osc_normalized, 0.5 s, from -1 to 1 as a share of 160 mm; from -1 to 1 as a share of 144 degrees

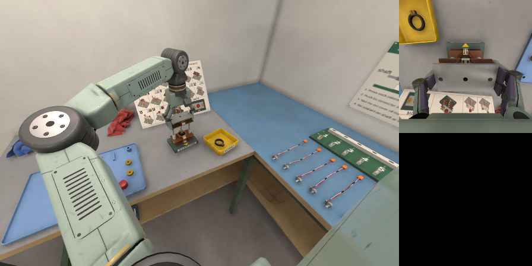R 722 -246 931, 0 0 -100, -3 100 0, 97. Base. Camera 229 -44 1318, 65 -39 -65, -52 -86 0

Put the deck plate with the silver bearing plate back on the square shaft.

[0.002, 0.000, -0.065, 0.000, 0.000, 0.004, -0.46, 0.000, 0.000, 0.000]
